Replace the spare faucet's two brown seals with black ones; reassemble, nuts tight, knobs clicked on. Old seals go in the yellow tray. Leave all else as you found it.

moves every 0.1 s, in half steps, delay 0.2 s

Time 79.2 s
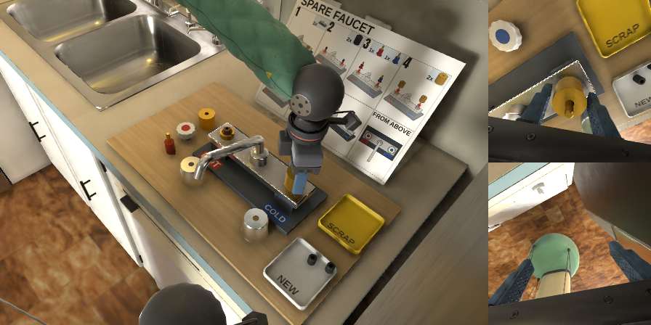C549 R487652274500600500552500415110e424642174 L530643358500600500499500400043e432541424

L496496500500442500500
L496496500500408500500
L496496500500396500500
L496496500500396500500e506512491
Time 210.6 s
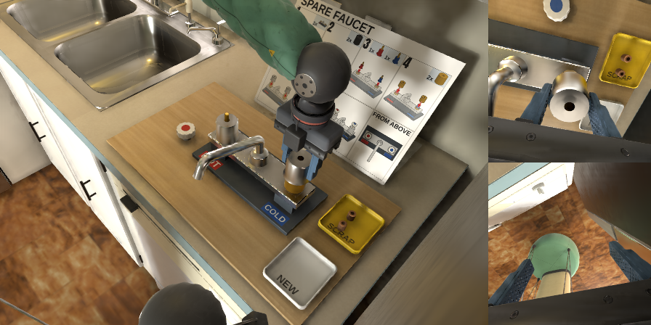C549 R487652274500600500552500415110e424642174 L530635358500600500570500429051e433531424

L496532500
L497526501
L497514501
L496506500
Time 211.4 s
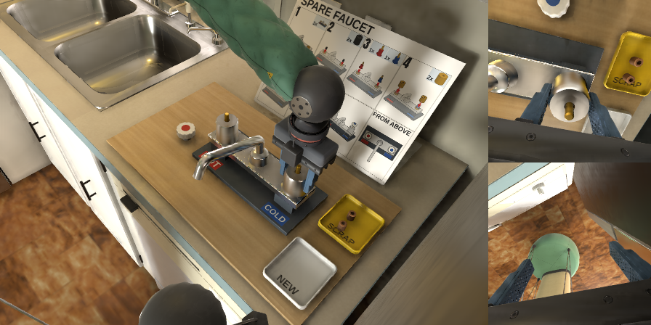C549 R487652274500600500552500415110e424642174 L530644358500600500570500429051e434536422

L497498501500500500519
hold
hold
hold
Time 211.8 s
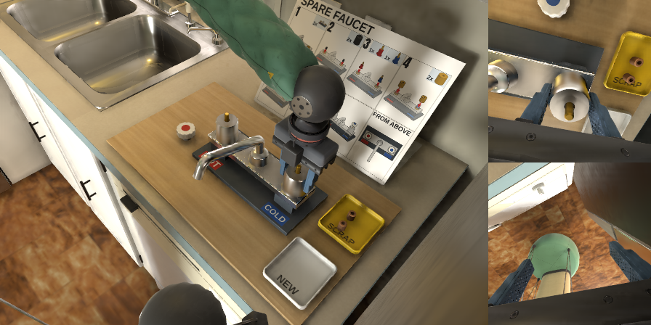C549 R487652274500600500552500415110e424642174 L530644358500600500570500429051e434536422

hold
L496488498
L496476500
L497454501
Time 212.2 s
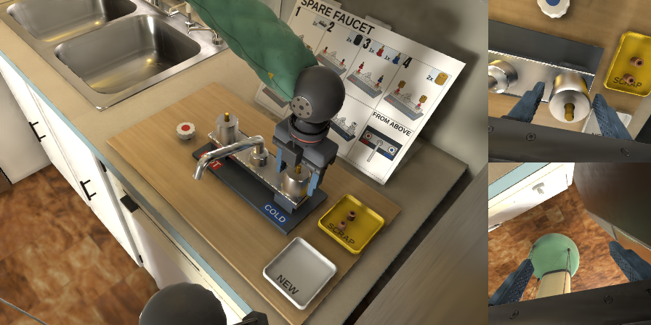C549 R487652274500600500552500415110e424642174 L530643358500600500570500429070e434536422

L497436501e501468503
L497438501e502470501
L498456504500500500496e503486499
L505476519e503498497
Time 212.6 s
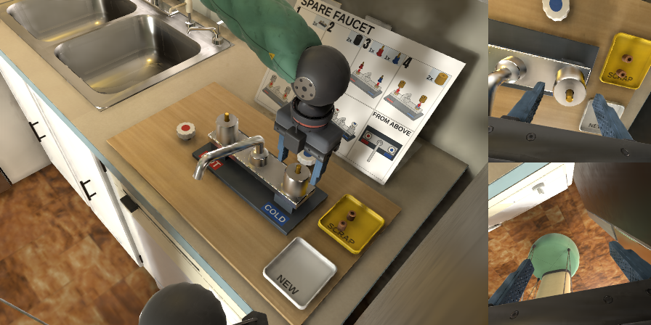C549 R487652274500600500552500415110e424642174 L530633358500600500570500429070e433531424

L511496537
L520518562
L527544582
L533564593
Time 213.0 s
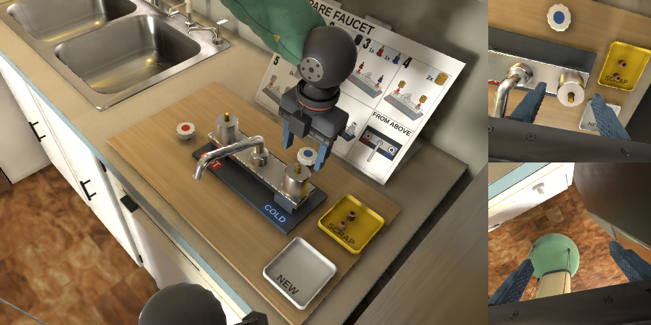C549 R487652274500600500552500415110e424642174 L532630363500600500570500429066e432528425

L531578588
L524578573501502498500
L518564552
L509538530
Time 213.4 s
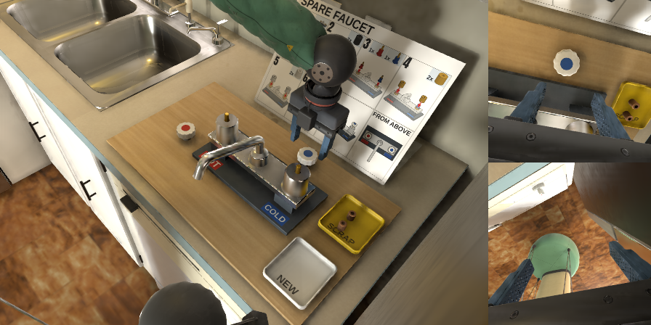C549 R487652274500600500552500415110e424642174 L540646382499600500570500429066e431538425

L503516510
hold
hold
L497498501
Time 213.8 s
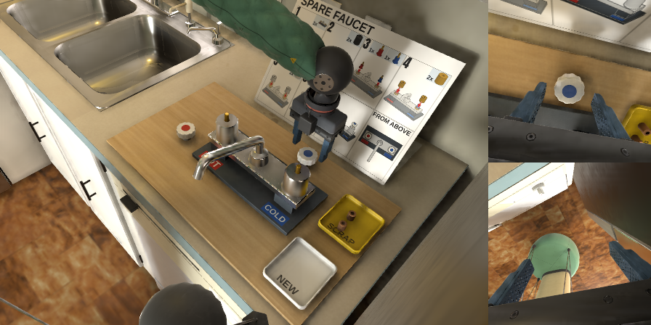C549 R487652274500600500552500415110e424642173 L542654388500600500570500428066e432544423

hold
hold
hold
L496506500
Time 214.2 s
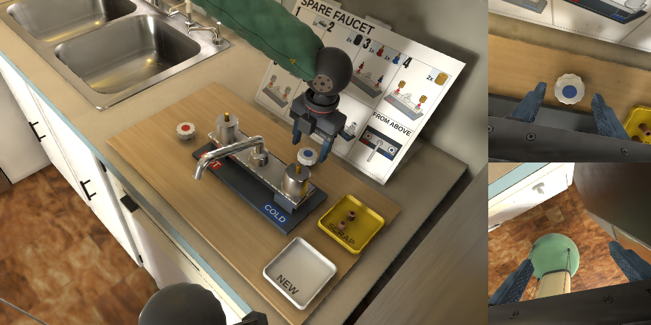C549 R487652274500600500552500415110e424642174 L542654388500600500570500428066e432545423

L496518500
L496530500
L498530499
L496524498
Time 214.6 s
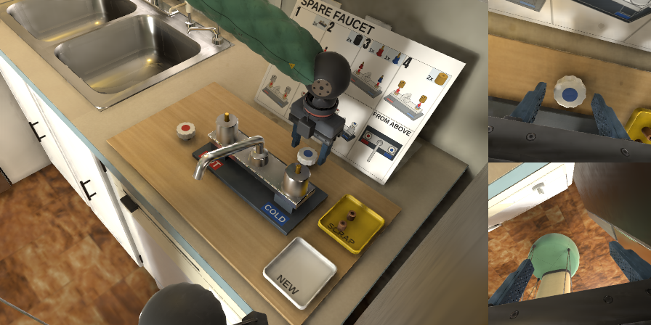C549 R487652274500600500552500415110e424642174 L542657388500600500570500429066e432546422

L496512500
L497502503
L497498501
hold
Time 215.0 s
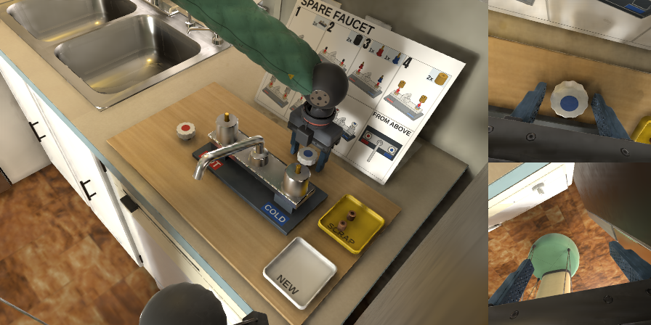C549 R487652274500600500552500415110e424642174 L542662388500600500570500428066e432550421

L496496500500500500468
hold
hold
hold
hold
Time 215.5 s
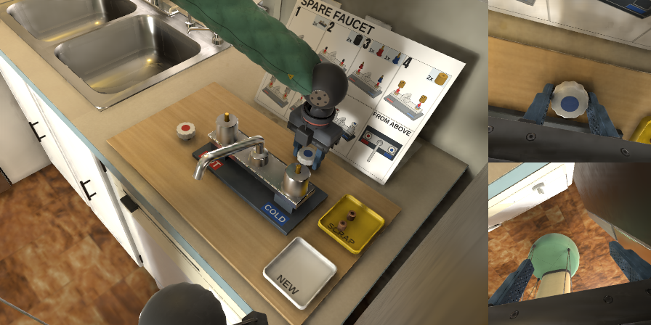C549 R487652274500600500552500415110e424642174 L542662388500600500570500428045e432550420

hold
L497490501
L498478499
L496452498e507480499
L493430495e504464506
L488412478
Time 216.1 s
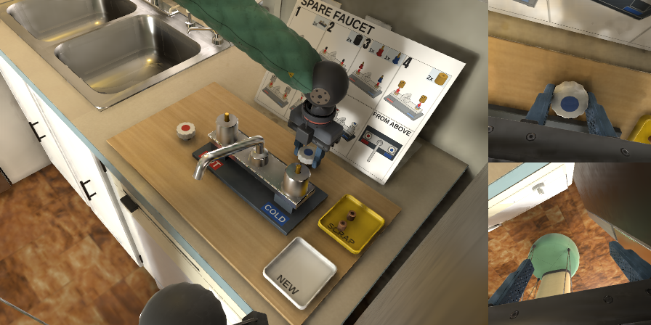C549 R487652274500600500552500415110e424642174 L542660388500600500570500428044e432549421

L478410454
L471406432
L465410417
L462424409
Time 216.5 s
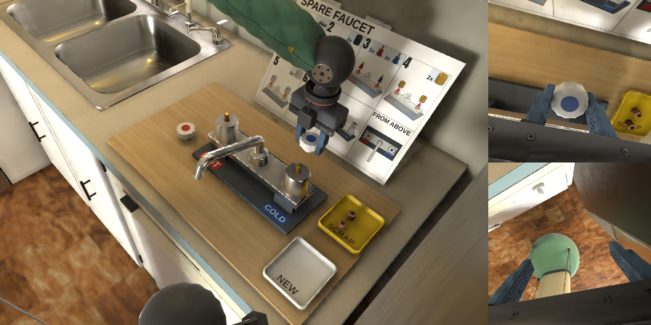C549 R487652274500600500552500415110e424642174 L540643383501600501570500428044e431537425

L463442411
L470468431e518486483
L480486453
L488496478
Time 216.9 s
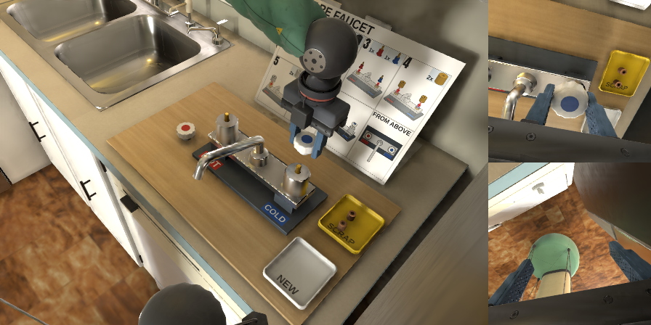C549 R487652274500600500552500415110e424642174 L532628364500600501570500428044e431527426

L494502493
L496512500
L496522500
L496518500
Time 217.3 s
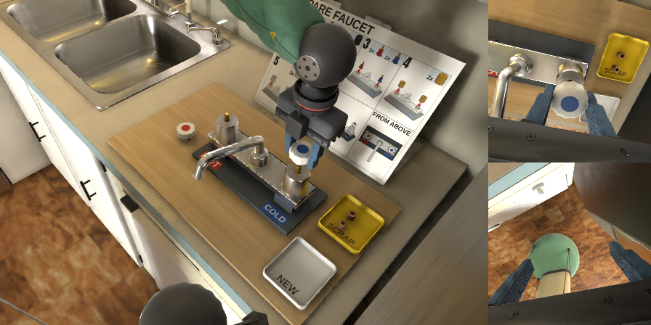C549 R487652274500600500552500415110e424642174 L530627358500600500570500428044e432526425

L498510499
L497502501
hold
hold
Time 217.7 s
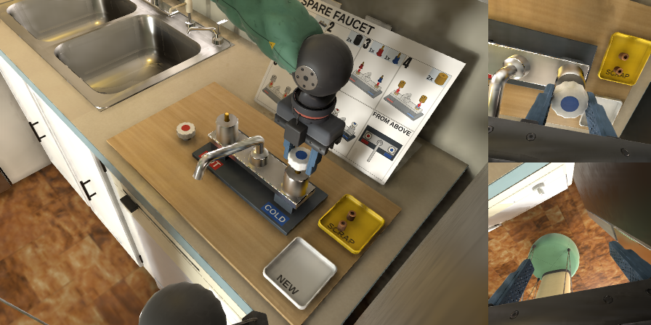C549 R487652274500600500552500415110e424642174 L530631358500600500570500428044e433528424

hold
L496504500
L496512498
L496516498
L497514501
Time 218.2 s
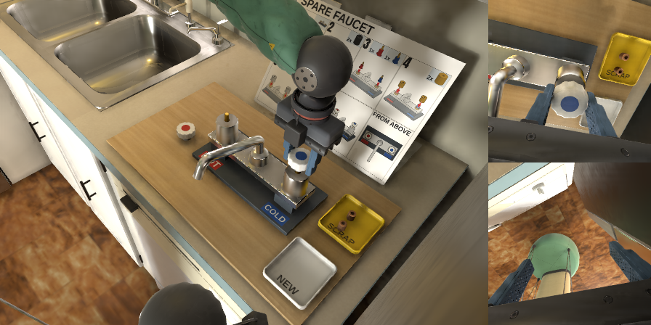C549 R487652274500600500552500415110e424642174 L530632358500600500570500428044e433529424

L497518501
L497522501
hold
hold
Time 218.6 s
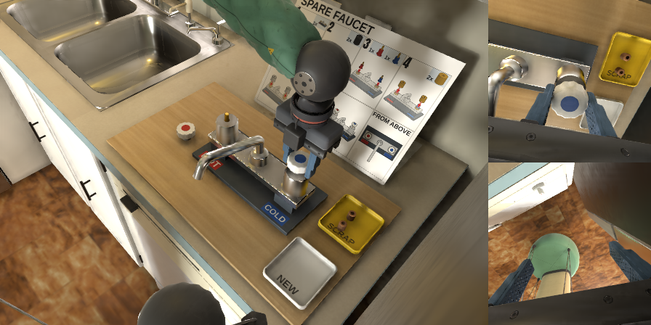C549 R486652274500600500552500415110e424642174 L530633358500600500570500428044e433530424

L497510501
L496500500500500500522
L496496500
hold
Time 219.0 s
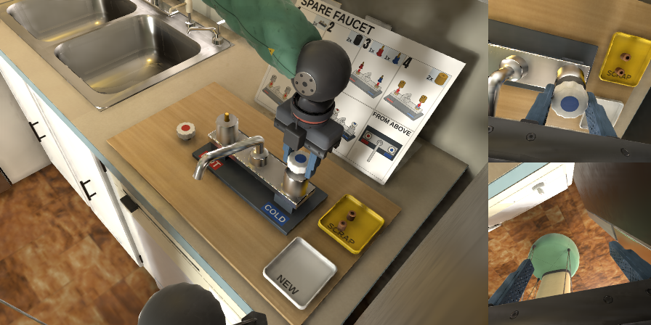C549 R487652274500600500552500415110e424642174 L530633358500600500570500428044e433530424

hold
hold
hold
hold
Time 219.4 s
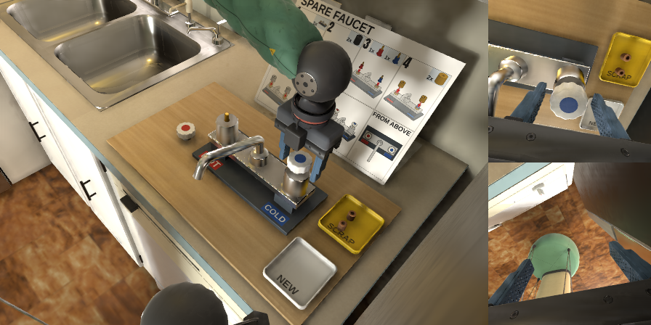C549 R487652274500600500552500415110e424642174 L530633358500600500570500428066e433530424

L497490501
L497480501
L496454500
L491434501
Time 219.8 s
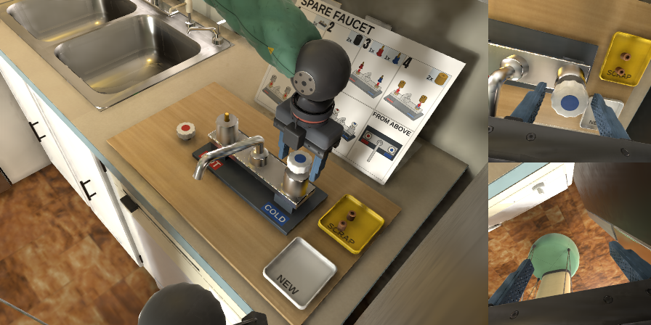C549 R487652274500600500552500415110e424642174 L530632358500600500570500428066e433529424

L472426506e484460517
L449430514
L426452522
L413474529
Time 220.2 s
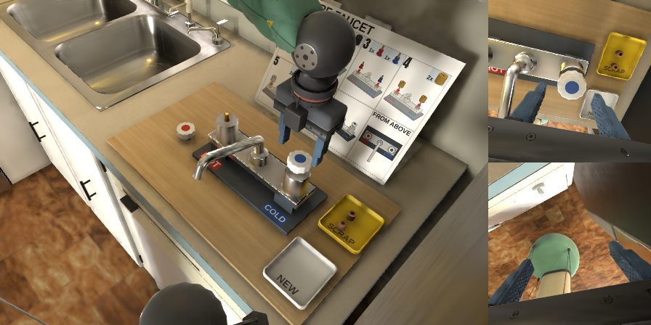C549 R487652274500600500552500415110e424642174 L526619359500600501570500428066e427519430

L407490538
L409496543
L412500546e434498546
L414502552e433496544
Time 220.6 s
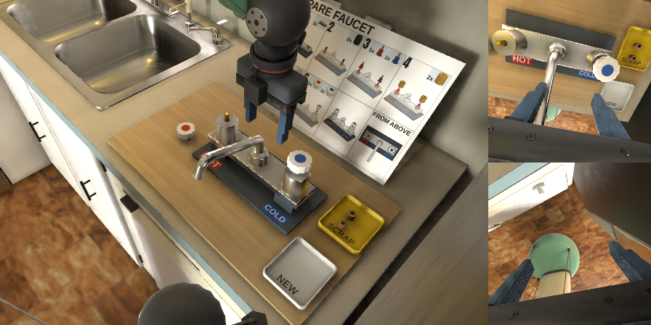C549 R486652274500600500552500415110e424642174 L510614364501600500570500428066e417516439

L419510556e428500544
L423522562
L427550568
L432570572
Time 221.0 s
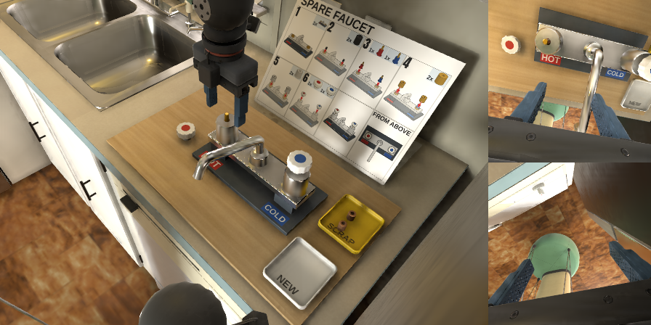C549 R487652274500600500552500415110e424642173 L490616377501600500570500428066e396515452

L439582577e439540527
L444588579e443540522
L450588575e452542517
L457584569
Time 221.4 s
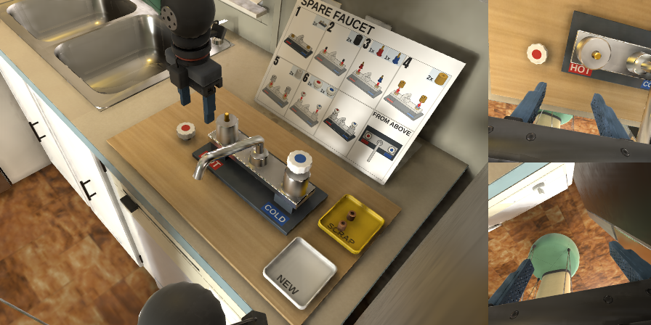C549 R486652274500600500552500415110e424642174 L478629392500600500570500428066e384521458

L470574548
L487556527
L494536510
L499516502
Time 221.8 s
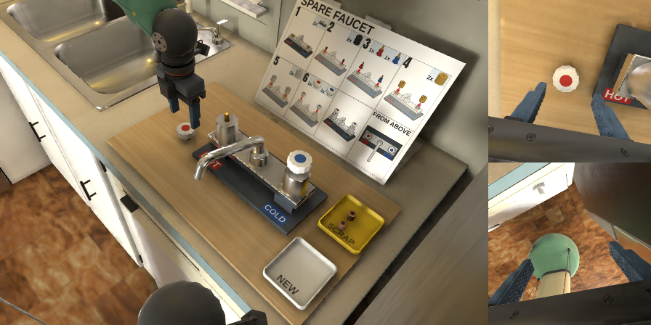C549 R486652274500600500552500415110e424643174 L469648406500600500570500428066e374529461

L500504496
hold
hold
hold
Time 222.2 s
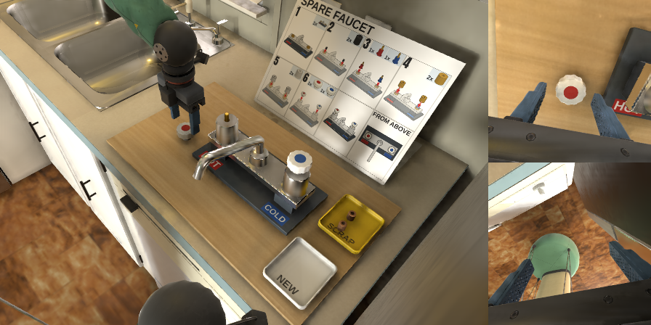C549 R487652274500600500552500415110e424643174 L469654408500600500570500428066e374532461

L498498499
hold
L499498497
L500498496
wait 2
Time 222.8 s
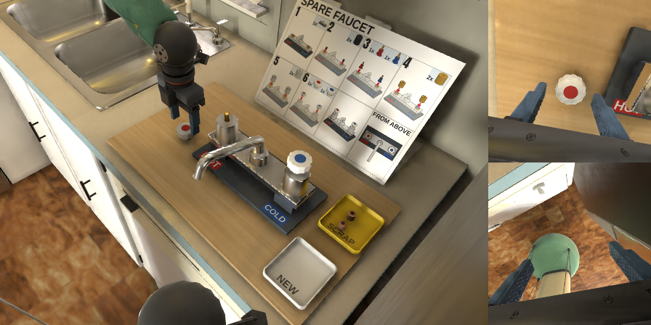C549 R486652274500600500552500415110e424643174 L468654408500600500570500428066e375532461

hold
L499508497
L497520497
L497528497
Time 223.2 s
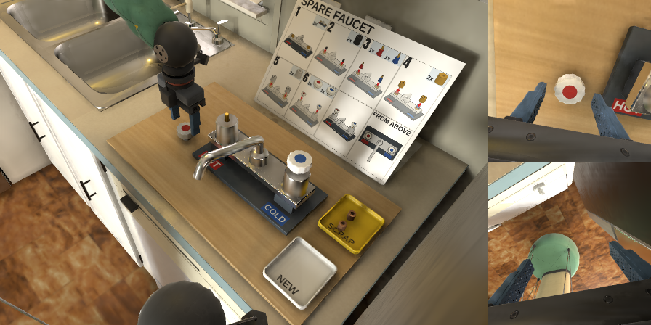C549 R486652274500600500552500415110e424643174 L469655407500600500570500428066e375533461

L501530498e521516491
L501524498
L499512497
L496504498
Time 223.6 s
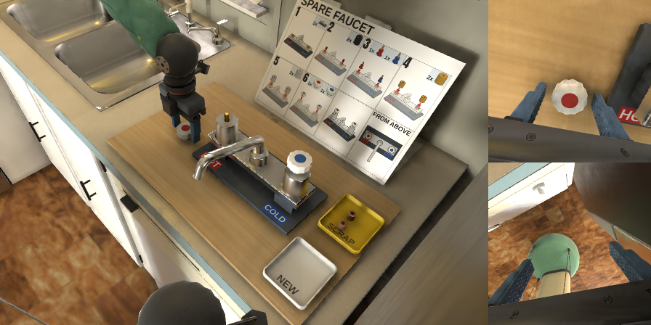C549 R486652274500600500552500415110e424642174 L469661407500600500570500428066e377535460

hold
hold
L499496497500500500468
hold
hold
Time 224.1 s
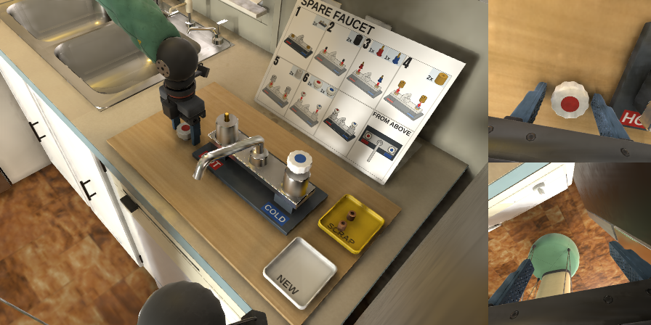C549 R486652274500600500552500415110e424642174 L468662407500600500570500428066e377536459

hold
hold
hold
hold
